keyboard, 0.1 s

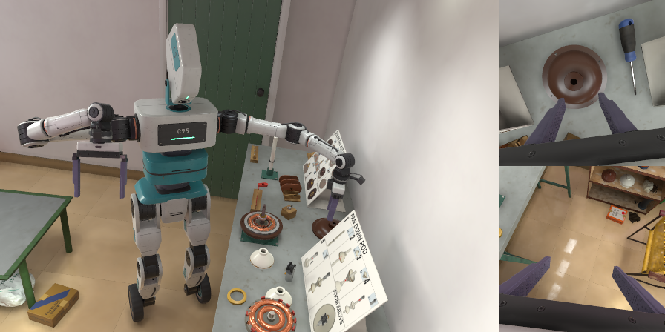R -403 704 995, 6 91 -41, -100 3 -8, 128. L 459 917 1314, -1 100 0, -21 -1 -98, 68. Base. Camera 1024, 5 48 87, 99 -11 0

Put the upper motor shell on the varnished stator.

L> d9 f3 w2
